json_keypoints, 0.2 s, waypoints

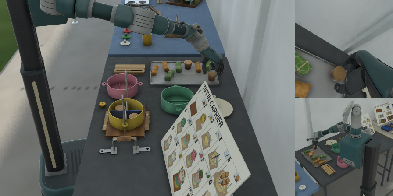R 734 -215 47, -3 -7 -100, 89 -45 0, 36, tips 16 12 124, 15 82 125, 6 44 74, -10 41 66, -21 39 59. Base. Camera 110 -1469 867, 19 79 -58, 97 -24 -1
{"arm": {"points": [738.2, -206.1, 166.7, 708.9, -202.4, 47.0, 759.3, -227.6, 47.2], "thumb": [15.6, 11.6, 124.3], "index": [15.2, 82.0, 125.3], "middle": [6.4, 43.9, 73.7], "ring": [-9.9, 40.6, 65.9], "little": [-21.3, 38.9, 59.2]}, "base": [0.0, 0.0, 0.000]}

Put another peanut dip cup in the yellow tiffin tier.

{"arm": {"points": [738.5, -206.3, 162.5, 711.1, -203.0, 43.0, 756.9, -225.9, 42.8], "thumb": [15.6, 16.6, 124.3], "index": [15.2, 78.0, 125.3], "middle": [6.4, 44.0, 73.7], "ring": [-10.0, 40.6, 66.1], "little": [-21.0, 39.0, 58.5]}, "base": [-0.5, -0.5, -0.001]}
